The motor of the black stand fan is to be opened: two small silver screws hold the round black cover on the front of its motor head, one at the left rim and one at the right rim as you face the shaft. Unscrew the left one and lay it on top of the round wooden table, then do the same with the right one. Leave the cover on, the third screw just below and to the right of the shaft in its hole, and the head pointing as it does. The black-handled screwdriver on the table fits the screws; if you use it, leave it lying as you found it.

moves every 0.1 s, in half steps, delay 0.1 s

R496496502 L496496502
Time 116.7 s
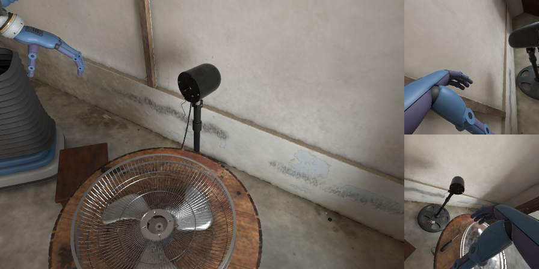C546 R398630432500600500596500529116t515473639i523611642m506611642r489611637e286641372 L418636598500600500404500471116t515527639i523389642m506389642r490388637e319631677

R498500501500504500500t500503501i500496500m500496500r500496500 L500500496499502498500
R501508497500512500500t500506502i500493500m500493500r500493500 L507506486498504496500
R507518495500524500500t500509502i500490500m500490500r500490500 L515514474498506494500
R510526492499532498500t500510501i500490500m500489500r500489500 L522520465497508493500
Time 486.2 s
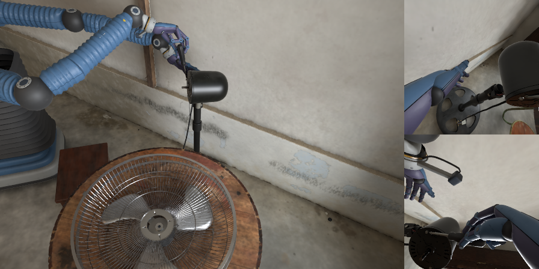C546 R487665523554570453579479558016t514525644i524553642m506560642r491535558e366656440 L490715538515549414420455460005t562380584i526363632m495357638r479368635e343674610

hold
R497496503
R498496505
hold
R499498503
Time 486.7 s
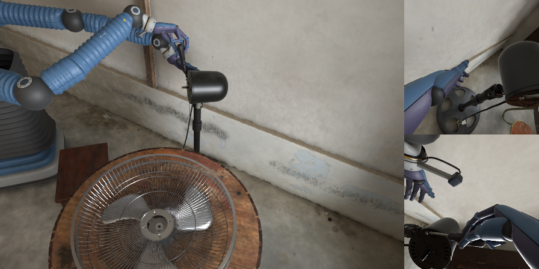C546 R487665524554570453579479558016t514525644i524553642m506560642r491535558e366657440 L490715538515549414420455460005t562380584i526363632m495357638r479368635e343674610

hold
R496498502
hold
L490494502
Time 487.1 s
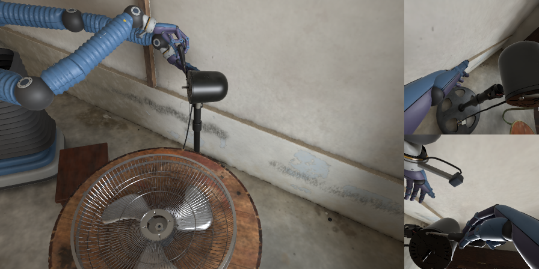C546 R487666524554570453579479558016t514525644i524553642m506560642r491535558e366657440 L490715538515549414420455460005t562380584i526363632m495357638r479368635e343674610

hold
hold
hold
R496496500
hold
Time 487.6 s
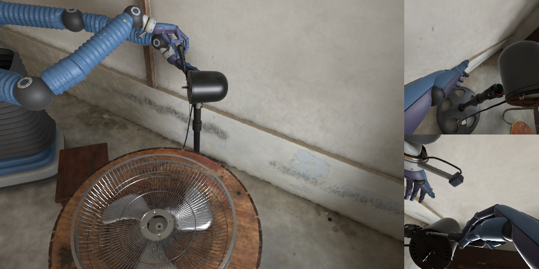C546 R487666524554570453579479558016t514525644i524553642m506560642r491535558e366657440 L490715538515549414420455460005t562380584i526363632m495357638r479368635e343674611

R496496500
R494494500
hold
R496494502
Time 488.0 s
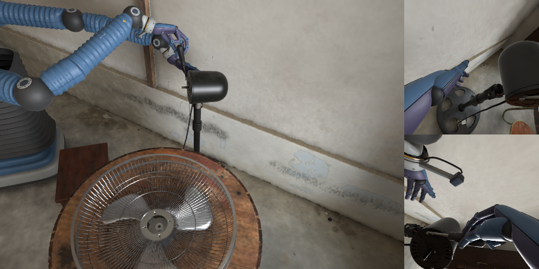C546 R487666523554570453579479558016t514525644i524553642m506560642r491535558e366657439 L490715538515549414420455460005t562380584i526363632m495357638r479368635e343674611

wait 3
R496496502
hold
R496496502
R496496500
hold
hold
